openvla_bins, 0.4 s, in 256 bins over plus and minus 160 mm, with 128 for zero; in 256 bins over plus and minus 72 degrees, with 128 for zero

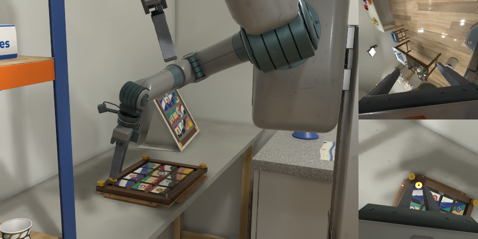R -198 163 1369, -26 90 35, 18 -31 93, 32. L -31 -158 759, 22 79 -57, 19 54 82, 128. Base. Camera 539, 1 -97 -23

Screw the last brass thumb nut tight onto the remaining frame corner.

127 129 129 128 128 128 64 128 128 128 128 128 128 255 128 128 128
